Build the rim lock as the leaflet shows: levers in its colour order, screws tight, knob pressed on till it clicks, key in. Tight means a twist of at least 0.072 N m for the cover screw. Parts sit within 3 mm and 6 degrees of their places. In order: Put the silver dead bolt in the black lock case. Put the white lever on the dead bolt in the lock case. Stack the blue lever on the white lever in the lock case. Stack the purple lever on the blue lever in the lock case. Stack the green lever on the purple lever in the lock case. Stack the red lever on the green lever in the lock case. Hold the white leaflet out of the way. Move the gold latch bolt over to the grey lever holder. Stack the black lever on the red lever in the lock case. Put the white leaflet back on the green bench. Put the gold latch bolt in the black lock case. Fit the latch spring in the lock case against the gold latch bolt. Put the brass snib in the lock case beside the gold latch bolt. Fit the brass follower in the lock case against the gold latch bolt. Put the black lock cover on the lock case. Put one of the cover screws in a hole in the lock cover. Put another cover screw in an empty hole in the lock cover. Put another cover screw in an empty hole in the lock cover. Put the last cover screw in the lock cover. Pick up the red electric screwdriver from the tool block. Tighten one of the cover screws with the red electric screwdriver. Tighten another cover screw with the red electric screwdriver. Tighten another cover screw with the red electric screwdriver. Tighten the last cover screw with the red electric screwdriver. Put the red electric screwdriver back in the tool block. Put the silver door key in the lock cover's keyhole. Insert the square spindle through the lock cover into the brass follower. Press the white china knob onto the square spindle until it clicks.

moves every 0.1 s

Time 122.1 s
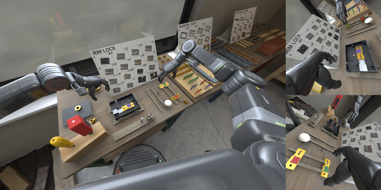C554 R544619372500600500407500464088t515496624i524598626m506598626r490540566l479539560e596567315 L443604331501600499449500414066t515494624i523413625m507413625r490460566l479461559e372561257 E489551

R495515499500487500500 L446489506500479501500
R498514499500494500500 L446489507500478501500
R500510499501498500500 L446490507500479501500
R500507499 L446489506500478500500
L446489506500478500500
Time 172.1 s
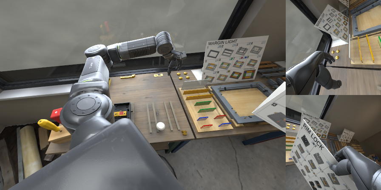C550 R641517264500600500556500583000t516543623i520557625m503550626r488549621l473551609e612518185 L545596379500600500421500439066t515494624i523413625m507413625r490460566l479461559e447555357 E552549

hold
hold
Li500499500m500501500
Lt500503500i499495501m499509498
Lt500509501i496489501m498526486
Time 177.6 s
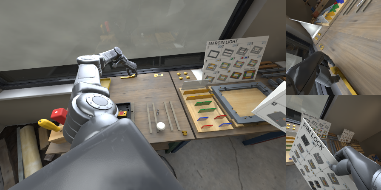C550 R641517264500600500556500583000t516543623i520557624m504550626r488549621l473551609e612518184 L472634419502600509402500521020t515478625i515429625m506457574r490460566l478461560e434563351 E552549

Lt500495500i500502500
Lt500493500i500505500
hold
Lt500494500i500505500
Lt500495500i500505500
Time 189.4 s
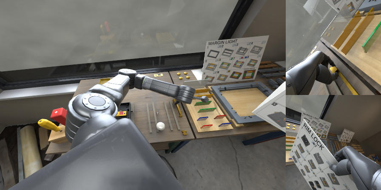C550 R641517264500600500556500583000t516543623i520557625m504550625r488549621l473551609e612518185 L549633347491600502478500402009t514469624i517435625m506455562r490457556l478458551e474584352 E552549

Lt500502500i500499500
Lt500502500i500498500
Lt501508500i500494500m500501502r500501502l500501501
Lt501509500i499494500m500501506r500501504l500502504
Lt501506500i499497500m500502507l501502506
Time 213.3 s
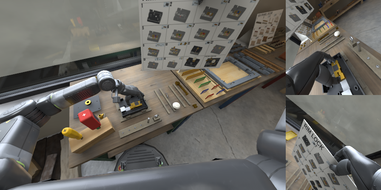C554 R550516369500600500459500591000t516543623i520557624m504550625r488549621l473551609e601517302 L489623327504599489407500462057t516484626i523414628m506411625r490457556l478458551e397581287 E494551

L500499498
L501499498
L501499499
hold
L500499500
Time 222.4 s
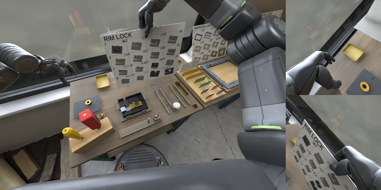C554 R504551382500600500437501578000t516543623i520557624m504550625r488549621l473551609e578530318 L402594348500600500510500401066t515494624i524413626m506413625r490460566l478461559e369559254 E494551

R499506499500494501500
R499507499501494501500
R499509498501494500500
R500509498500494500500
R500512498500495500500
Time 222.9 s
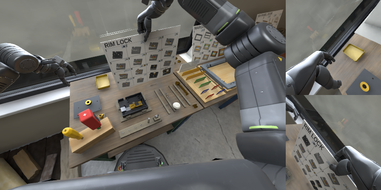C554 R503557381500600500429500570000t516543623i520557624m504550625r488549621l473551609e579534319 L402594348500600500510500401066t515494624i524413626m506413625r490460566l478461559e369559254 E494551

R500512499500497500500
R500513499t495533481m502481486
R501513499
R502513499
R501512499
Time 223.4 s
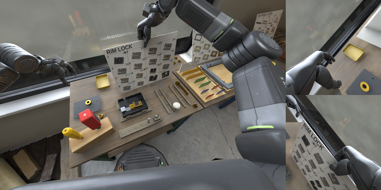C554 R503564381500600500428500569000t516543623i520557624m504550625r488549621l473551609e580538319 L402594348500600500510500401066t515494624i524413626m506413625r490460566l478461559e369559254 E494551

R501510498
R501507499e501502500
R501505499e502500499
R501502499
hold
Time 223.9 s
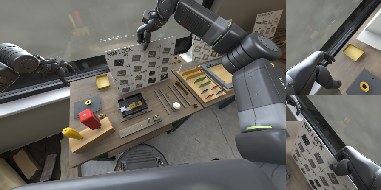C554 R503568381500600500428500569000t516543623i520557624m504550625r488549621l473551609e581540319 L402594348500600500510500401066t515494624i524413626m506413625r490460566l478461559e369559254 E494551

hold
R501499501t494530484i500482492m502482488
R500500504t492522488i501486494m501484489
R498500507t493518491i501489495m501486491
R496500508t493515493i500492497m501488493
R495501511t494514494i499494498m500489494
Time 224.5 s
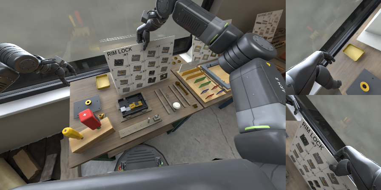C554 R502569384500600500428500569000t516541624i522557624m505550625r488549621l473551609e578540320 L402594348500600500510500401066t515494624i524413626m506413625r490460566l478461559e369559254 E494551

R495502513t494512495i499495498m499490494l499501500
R495503515t494511496m500491495
R495504515t495510496i499495498m502490494
R495505514m503491495
R494505514t496509497
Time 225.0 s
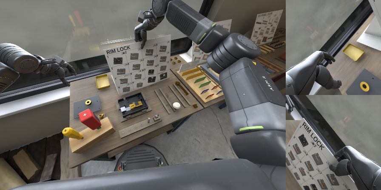C554 R499571392500600500428500569000t516542624i521558625m503551626r488549621l472552609e569541322 L402594348500600500510500401066t515494624i524413626m506413625r490460566l478461559e369559254 E494551

R495505513m502491495
R496505511t496508497m500492496
R497505509i500495499
R498504506m500491495
R500502503
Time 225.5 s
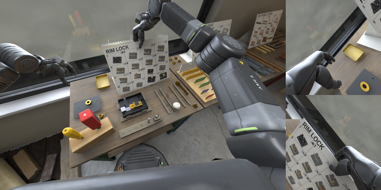C554 R496574398500600499428501569000t516541624i521559625m505551626r488549621l472552609e561541323 L402594348500600500510500401066t515494624i524413626m506413625r490460566l478461559e369559254 E494551

Ri500494498
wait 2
Rt498504498i500497499m500495497
Rt500499500i500500501m500499500
Ri500501500m500501500r500501500l500501500
Rt499498500i500501500m500502500r500502500l500502500
Rt499498500i500501499m500502499r500503500l500503500
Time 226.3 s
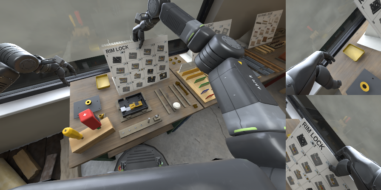C554 R496574399500600500428501569003t517539624i521561626m505553627r488550621l472553609e561542323 L402594348500600500510500401066t515494624i524413626m506413625r490460566l478461559e369559254 E494551

Rt499497500i500502500m500503500r500504500l500504500
Rt499491500i500509499m500512499r500511500l500509500
Rt499486500i500516499m500513499r500515500l500514501
Rt499483500i499521499m500514499r500517500l499518501
Rt500483500i499523498m500516500r500518500l500516500
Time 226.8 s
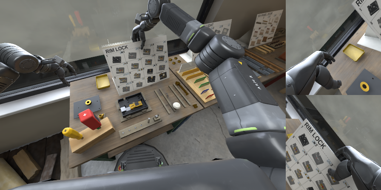C554 R496574398500600500428500569033t515525624i521578625m505568625r488567621l472569610e561542323 L402594348500600500510500401066t515494624i524413626m506413625r490460566l478461559e369559254 E494551

Ri500515499m500513500r500514500l501513499
Ri500501501m499511500l501508500
Ri501492502m499504500
Ri500490501m499500500l500501500
Ri500493501m500498500
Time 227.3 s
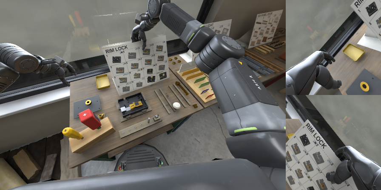C554 R496574399500600500428500569055t515513624i521585625m504582625r487580621l472583609e561542323 L402594348500600500510500401066t515494624i524413626m506413625r490460566l478461559e369559254 E494551

Ri500495500
Ri500496500
Ri500496500
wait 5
Ri501499500
R501497499
R501494499i500500499
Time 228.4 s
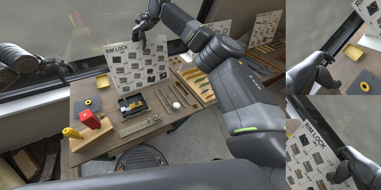C554 R496574399500600500428500569052t515513624i521579626m504581625r487580621l472583609e561542323 L402594348500600500510500401066t515494624i524413626m506413625r490460566l478461559e369559254 E494551

R501488499
R501482498
R501478498
R501476498i500500501
R501479499
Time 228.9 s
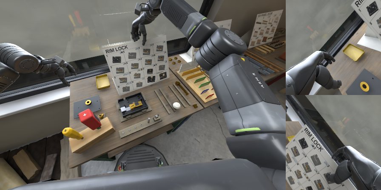C554 R496565398500600500428500569052t515513624i521580625m504581625r487580621l472583609e559537322 L402594348500600500510500401066t515494624i524413626m506413625r490460566l478461559e369559254 E494551

R501485499
R501492499
hold
hold
hold
Rt500499501i500502500m500499500
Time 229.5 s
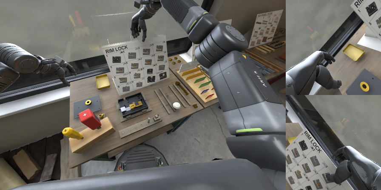C554 R496562399500600500428500569052t515513624i521580626m504580625r487580621l472583609e557535322 L402594348500600500510500401066t515494624i524413626m506413625r490460566l478461559e369559254 E494551

Rt500494501i499508501m500489495r500494499l500499500
Rt500485501i497517500m501471479r501474487l502483498
Rt500479499i495521498m502467460r502463468l506462484
Rt500482498i496516497m502478458r502471453l506460462
Ri497508498m501492477r502487464l503478457
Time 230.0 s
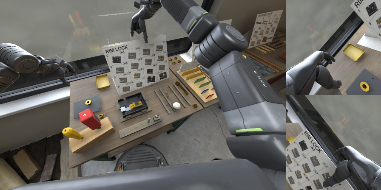C554 R496562399500600500428500569069t515490624i516604624m506544580r490541579l479539580e557535322 L402594348500600500510500401066t515494624i524413626m506413625r490460566l478461559e369559254 E494551

Rt500496499m501498492r501497483l501496470
Rm500500496r500500497l501500490
Rr500501495l500500496
R504497498t500505501i500495501
R510495496500502500500t500511502i500490502r500500497l500501498
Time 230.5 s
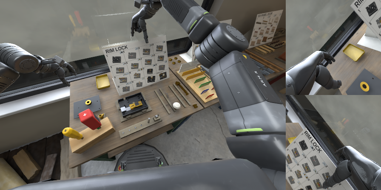C554 R497561398500600500428500569066t515491624i515602625m506543575r490541566l478539560e557535322 L402594348500600500510500401066t515494624i524413626m506413625r490460566l478461559e369559254 E494551

R519490494500504500500t500512501i500488501e522495497
R530486491500507500500t500512500i500487500e532493496
R540483488500510501500t500510500i500489500e541493494
R549482485500513501500t500511500i500488500e547494491
R554487483500514500500t500512500i500488500e550497487
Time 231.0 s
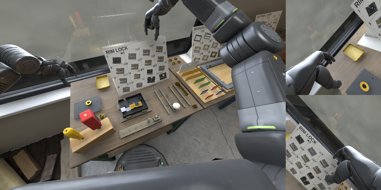C554 R515555394500600500441499580037t515510625i515581625m506543575r490540566l479539559e576533320 L402595348500600500510500401066t515494624i524413626m506413625r490460566l478461559e369560254 E494551

R555490483500514500500t500510500i500488500e548497484 L501499500
R556496483499514500500t500509500i500495500
R555495483499514500500t500499500i500499500
R553504483499514499500t500502499i500494499m500500499r500500499l500500499
R549509485500513500500t500501500i500497500m500501500r500500499l500500501
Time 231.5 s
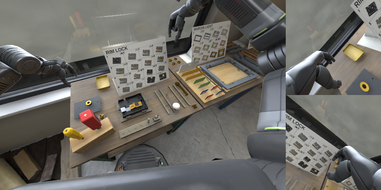C554 R542555385500600500463500593024t515518624i515571625m506543574r490540566l479539559e599534310 L402595348500600500510500401066t515494624i524413626m506413625r490460566l478461559e369560255 E494551

R542521487500510500500t500502500l500500501
R533532490499508500500t500507499i500495499m500500499r500500499l500500499
R524542492499506500500t500501500i500499500m501500500r500500501l501500500e522516484
R518550494500505500500t500504499i500496499r500501500l500500499
R515553495500504499500t499500500i500503500m500500501r500500501l500500501
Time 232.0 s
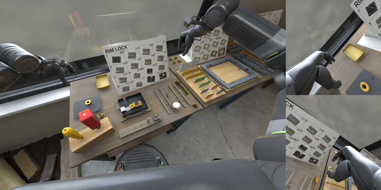C554 R556574381500600500475500597018t515523624i515568625m507544574r490541566l479539559e613541300 L402594348500600500510500401066t515494624i524413626m506413625r490460566l478461559e368559254 E494551

R515554495500504500500
R516554494500504500500
R516556494500504500500e511518488
R515554495500504500500e508516490
R515555495500504500500e507517490
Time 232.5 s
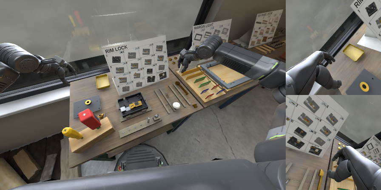C554 R564603379500600500482500598020t515523624i516572625m506543574r490540566l479539560e619552294 L402594348500600500510500401066t515494624i524413626m506413625r490460566l478461559e368559254 E494551

R514550495501504500500e505516492
R512547495500503500500
R508537496500502500500
R505528498
R502519498
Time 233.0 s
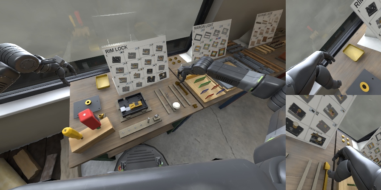C554 R569624377500600500486500599020t515523624i516572625m506543574r490540566l479539560e620559292 L402594348500600500510500401066t515494624i524413626m506413625r490460566l478461559e368559254 E494551

R501511499
R500505499
hold
hold
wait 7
R500499500
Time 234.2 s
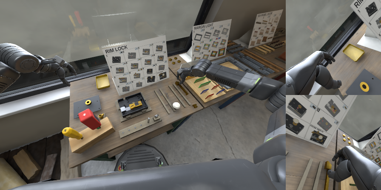C554 R569626377500600500486500599020t515523624i516572625m506543574r490540566l479539560e620561292 L402594348500600500510500401066t515494624i524413626m506413625r490460566l478461559e368559254 E494551

hold
hold
hold
R498500498
R497503498501501500500
R497508498
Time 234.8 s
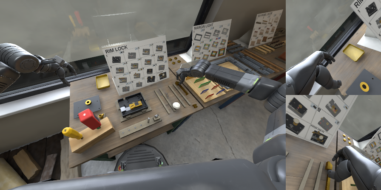C554 R568627377500600500486500599020t515523624i516572625m506543574r490540566l479539560e620561292 L402594348500600500510500401066t515494624i524413626m506413625r490460566l478461559e368559254 E494551

R499512499
R500513499
R500509499
R500505499
hold
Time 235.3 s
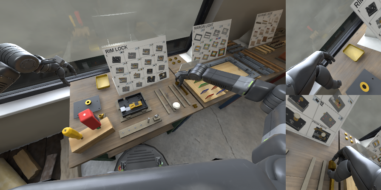C554 R567633377500600500486500599020t515523624i516572625m506543574r490540566l479539560e619563293 L402594348500600500510500401066t515494624i524413626m506413625r490460566l478461559e368559254 E494551

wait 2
Rt500504500i499497500
hold
Rt500504500i500497500
Rt500503500i500496500
Rt500503500
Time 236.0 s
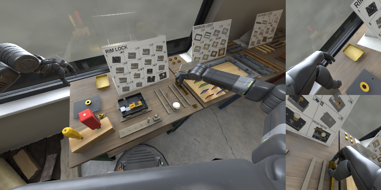C554 R567633377500600500486500599014t515527624i515568625m506543574r490540566l479539560e619564293 L402594348500600500510500401066t515494624i524413626m506413625r490460566l478461559e368559254 E494551

Rt500503500i500497500
Rt500498500i500496500
Rt500502500i500497500
Rt501509498i501492498m500500497r500500497l500500498
Rt501512497i502490497l501500497
Rt501512497i502489497m500500497r500500497
Rm500500497r500500497l501501497
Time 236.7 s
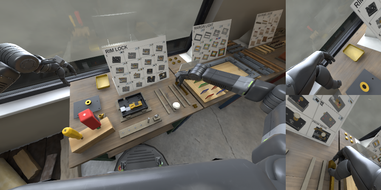C554 R567633377500600500486500599010t515529624i516565625m506543571r490540563l479539557e619563293 L402594348500600500510500401066t515494624i524413626m506413625r490460566l478461559e368559254 E494551

Rt501512497i501489497m500500497r500500497
Rm500500497r500500497l500500498
Rt501513497i501488497m500500497r500500497l500500498
Rm500500497l500500498
Rt501514496i502487496m500500497r500501497l500501498
